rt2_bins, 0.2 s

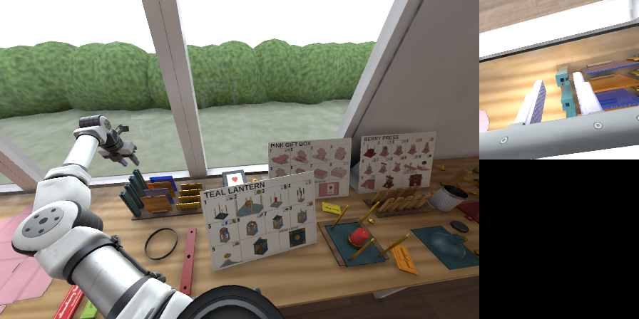R 853 403 216, 29 1 -96, 0 -100 -1, 40. Base. Head -7 39. Camera 255 -11 674, 77 -9 -63, -12 -99 0

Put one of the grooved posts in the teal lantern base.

0 128 128 115 128 128 128 172 128 128 128 128 128
